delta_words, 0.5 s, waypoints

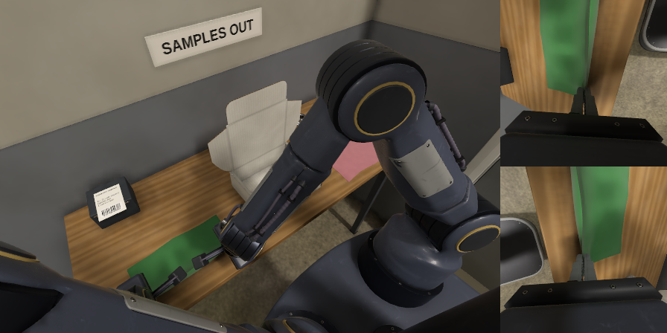R -90 617 288, -25 91 34, -53 -42 73, 2. L -269 617 161, -25 90 35, 53 43 -73, 2. Base. Camera 650, -4 73 69, 100 5 0

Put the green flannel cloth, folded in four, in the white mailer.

R right 6 down 9 near 8 tipaway 1 tipleft 1 open 14 L right 6 down 10 near 9 tipaway 1 tipleft 1 open 12 B500500500
